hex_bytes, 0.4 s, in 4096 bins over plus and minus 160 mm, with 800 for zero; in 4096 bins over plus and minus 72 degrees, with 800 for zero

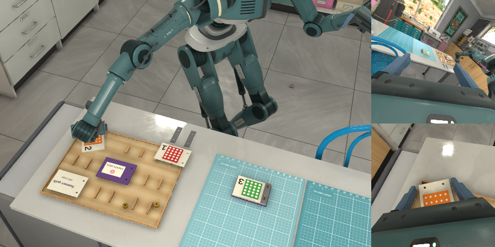R -339 1109 990, -11 71 70, 99 -1 16, 86. L 623 849 1210, -61 7 -79, -77 -32 56, 110. Base. Camera 1136, 0 74 67, 100 0 0

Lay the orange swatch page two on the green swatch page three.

8067FA7FC8057FA80357D800800800800800800000800800800
